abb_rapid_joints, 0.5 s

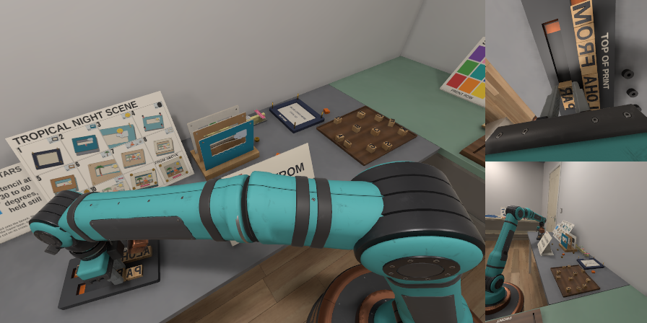R joints -45 23 82 7 78 155, 611 594 40, -13 4 -99, 92 -36 -13, 24. Base. Camera 253 432 632, 57 -37 -73, -59 -80 -6
MoveAbsJ [-45.3,23.4,82.0,7.1,77.8,154.7], vmax, fine, tool0;
g_MoveTo 24.0;
Set_base [0.0,0.0,0.0];

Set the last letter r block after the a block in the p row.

MoveAbsJ [-47.4,22.0,84.6,0.2,73.5,158.5], vmax, fine, tool0;
g_MoveTo 0.0;
Set_base [0.1,-0.1,-0.1];
